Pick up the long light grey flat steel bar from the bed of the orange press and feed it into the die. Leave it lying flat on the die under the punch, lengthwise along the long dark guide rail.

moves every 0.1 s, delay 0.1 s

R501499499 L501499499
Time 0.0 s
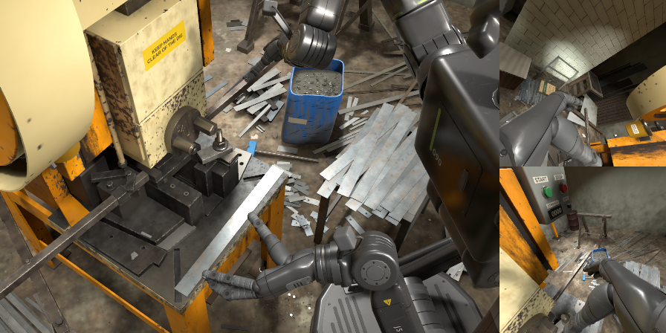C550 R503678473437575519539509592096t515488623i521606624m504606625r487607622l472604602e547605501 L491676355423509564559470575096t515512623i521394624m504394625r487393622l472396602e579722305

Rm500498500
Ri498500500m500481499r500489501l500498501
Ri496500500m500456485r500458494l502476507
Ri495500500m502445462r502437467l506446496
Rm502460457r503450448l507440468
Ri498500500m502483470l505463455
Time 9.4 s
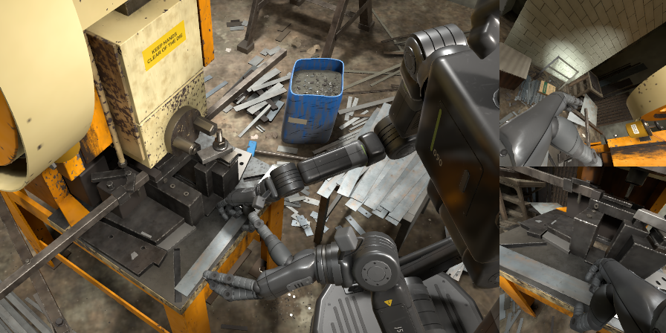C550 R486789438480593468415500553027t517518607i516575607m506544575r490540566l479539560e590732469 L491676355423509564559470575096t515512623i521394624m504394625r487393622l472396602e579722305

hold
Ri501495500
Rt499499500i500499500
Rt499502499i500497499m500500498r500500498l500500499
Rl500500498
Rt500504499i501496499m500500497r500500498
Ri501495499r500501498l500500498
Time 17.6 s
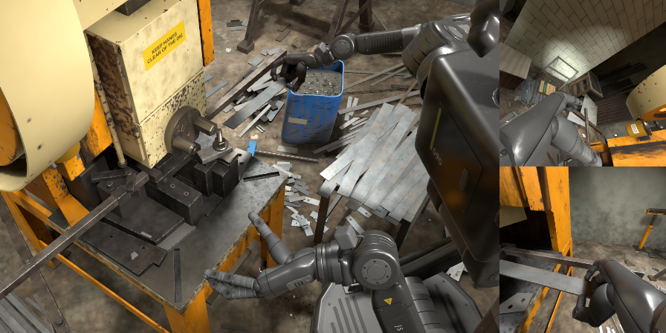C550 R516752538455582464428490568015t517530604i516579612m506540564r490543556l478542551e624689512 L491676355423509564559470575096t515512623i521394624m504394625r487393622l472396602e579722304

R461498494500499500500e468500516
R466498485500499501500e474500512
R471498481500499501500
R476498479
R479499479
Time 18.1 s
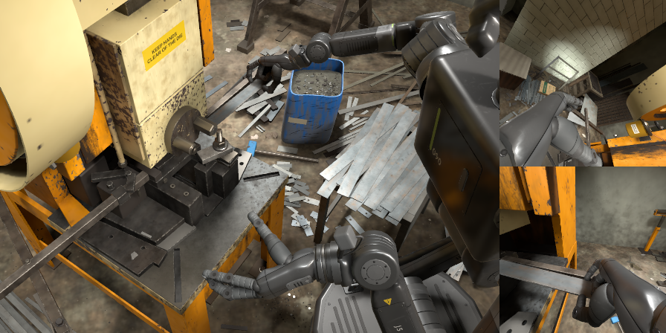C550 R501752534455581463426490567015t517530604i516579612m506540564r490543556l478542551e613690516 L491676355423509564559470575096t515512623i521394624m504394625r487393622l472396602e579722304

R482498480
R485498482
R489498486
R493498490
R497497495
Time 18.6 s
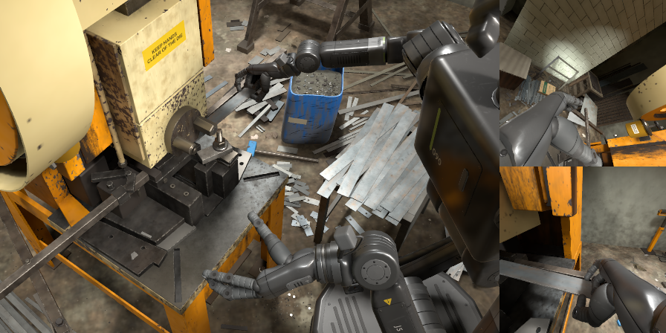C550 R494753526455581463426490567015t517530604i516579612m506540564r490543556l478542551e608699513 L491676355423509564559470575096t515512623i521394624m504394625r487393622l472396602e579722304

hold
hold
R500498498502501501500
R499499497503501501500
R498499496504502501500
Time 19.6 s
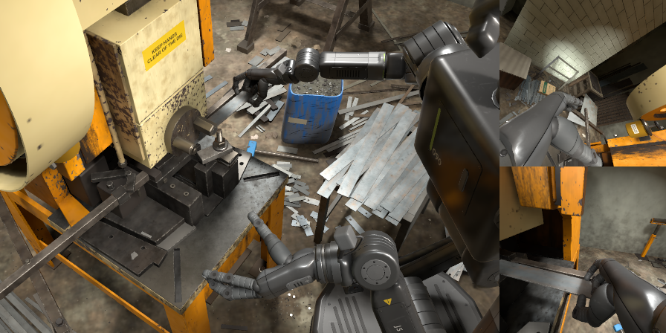C550 R492754523452583472429482568015t517530604i516579612m506540564r490543556l478542551e609709504 L491676355423509564559470575096t515512623i521394624m504394625r487393622l472396602e579722304

R498499496504502502500
R499499496504502501500
hold
R500498498
hold
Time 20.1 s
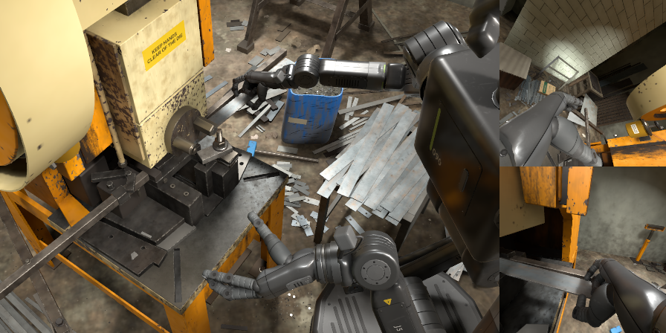C550 R491755522451584477431478569015t517530604i516579612m506540564r490543556l478542551e609713500 L491676355423509564559470575096t515512623i521394624m504394625r487393622l472396602e579722304

hold
hold
R497497496
R494497492
R491497488
R490498487
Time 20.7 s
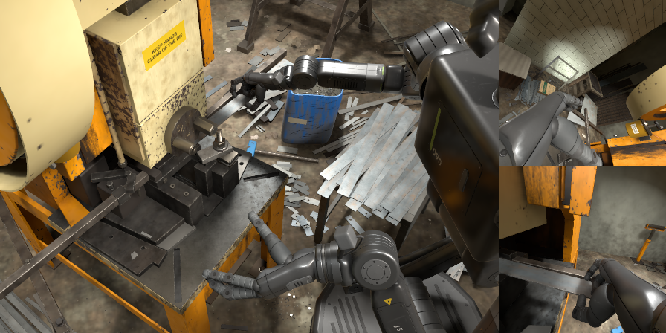C550 R489755520451584477431478569015t517530604i516579612m506540564r490543556l478542551e607715498 L491676355423509564559470575096t515512623i521394624m504394625r487393622l472396602e579722304

R488497486
R488497485
R486497483
R485498481500499501500
R483498479
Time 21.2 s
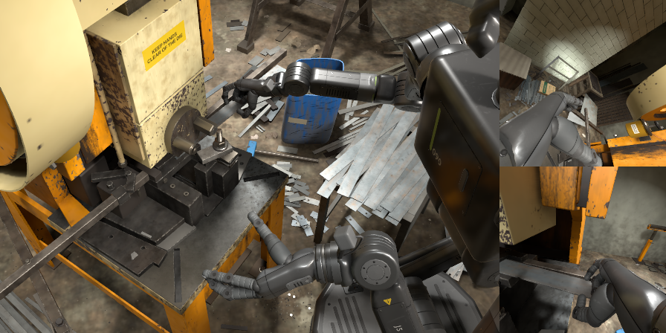C550 R483755512450584476431478569015t517530604i516579612m506540564r490543556l478542551e601720493 L491676355423509564559470575096t515512623i521394624m504394625r487393622l472396602e579722304

R483498479
R484497480
R486497482
R489497485
R492497489
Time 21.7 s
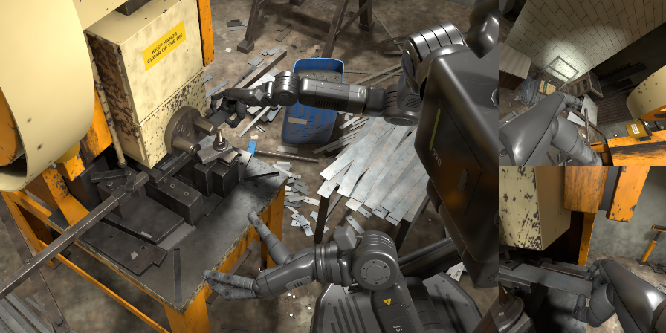C550 R475755503450583476430478568015t517530604i516579612m506540564r490543556l478542551e594725487 L491676355423509564559470575096t515512623i521394624m504394625r487393622l472396602e579722305

R496498494
hold
hold
R500496499500500500500
hold
hold
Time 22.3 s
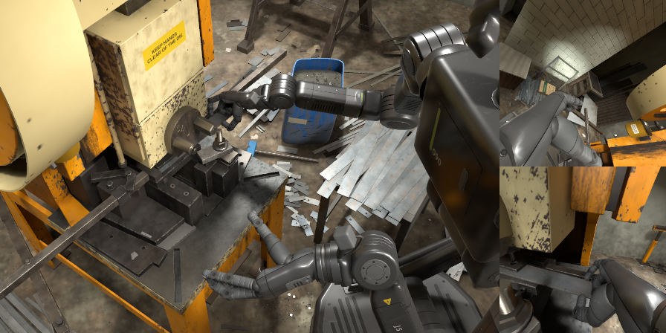C550 R474756502450583476430478568015t517530604i516579612m506540564r490543556l478542551e593725486 L491676355423509564559470575096t515512623i521394624m504394625r487393622l472396602e579722305

R500499499t501506498i501492498
Rt501500500i501500500
Rt500501500i500500499
Rt499495501m500501502r500499502l500499501
Rt499490502i500500497m500501505r500498503l500498503
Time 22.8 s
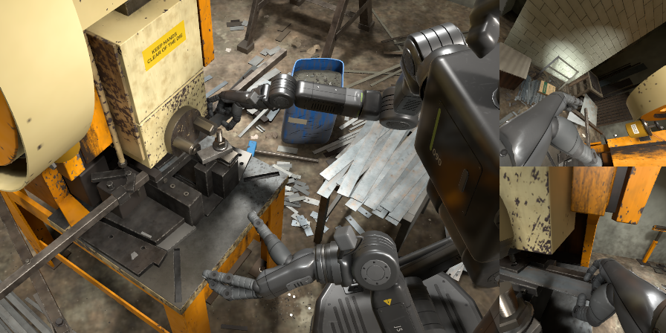C550 R474755502450583476430478568013t518531604i516578611m506540564r490543556l478542551e593725486 L491676355423509564559470575096t515512623i521394624m504394625r487393622l472396602e579722305

Rt499490502i500499497m500502507r500497504l501497504
Rt499492502i500498498m500502507r500499505l501499505
R501498499t499493502i499501499
R501492499t499490509i499507508m500501503r500500504l500500503
R501485499t499488514i499512516r500500502
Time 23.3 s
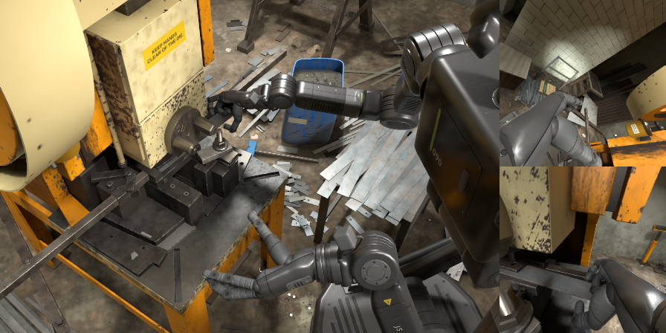C550 R474755502450583476430478568028t516517607i516578608m506543573r490541563l479540557e593725486 L491676355423509564559470575096t515512623i521394624m504394625r487393622l472396602e579722305

R503477499t499488515i499511515r500500502l500500502
R508472497t500493509i500505508m500501501r500500502
R518471494t502498503
R529474491t502500501e527494503
R539477488t501498500e537493500
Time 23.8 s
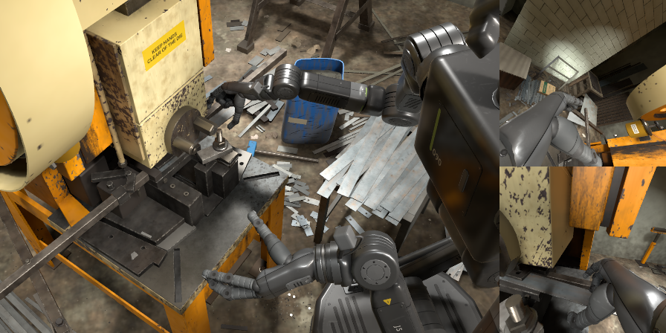C550 R477745501450583476430478568048t516504624i515591625m506544574r490541566l479539560e596724488 L491676355423509564559470575096t515512623i521394624m504394625r487393622l472396602e579722305

R544478486t499498500e542492496
R545478485t498499500e543491493
R542480486e540489492
R536483488e535489493
R529486490e529490494
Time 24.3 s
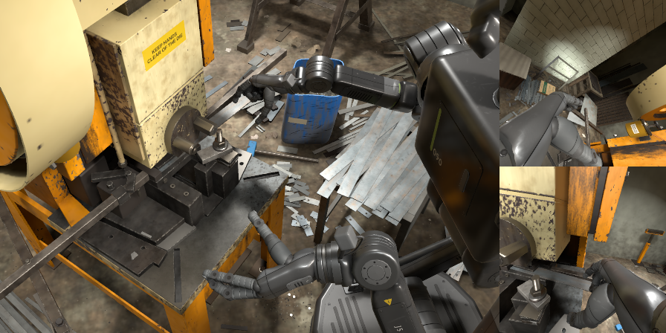C550 R499734495450583476431478569049t515503624i515590626m506544575r490541566l479539560e618719485 L491676355423509564559470575096t515512623i521394624m504394625r487393622l472396602e579722305

R522490492
R516492494
hold
R502498499
hold
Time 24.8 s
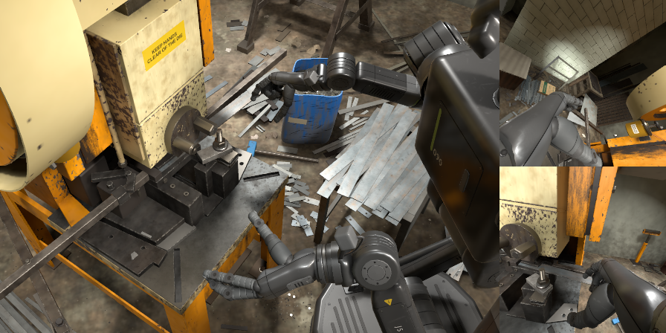C550 R508730492450583476431478568049t515503624i515590626m506544575r490541566l479539560e625717483 L491676355423509564559470575096t515512623i521394624m504394625r487393622l472396602e579722305

hold
hold
hold
hold
hold
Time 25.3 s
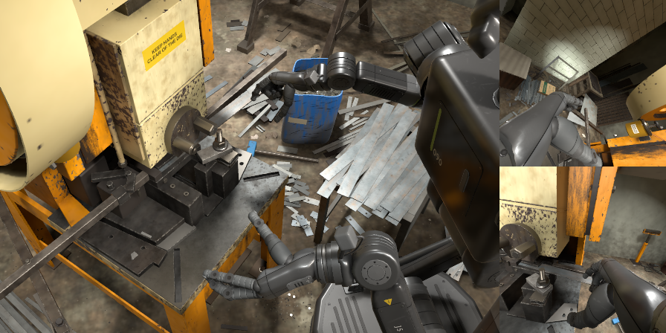C550 R507730492450583476430478568049t515503624i515590626m506544575r490541566l479539560e625717483 L491676355423509564559470575096t515512623i521394624m504394625r487393622l472396602e579722305

hold
hold
hold
hold
hold
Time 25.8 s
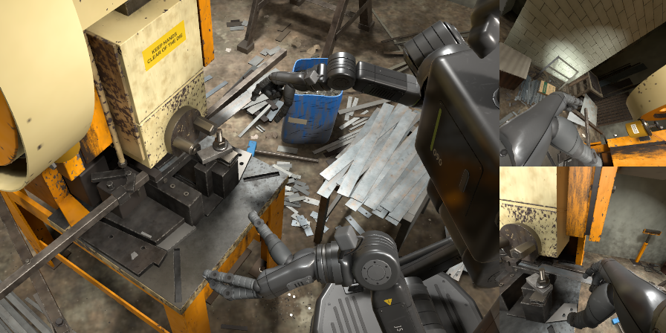C550 R507730492450583476430478568049t515503624i515590626m506544575r490541566l479539560e625717483 L491676355423509564559470575096t515512623i521394624m504394625r487393622l472396602e579722305

done
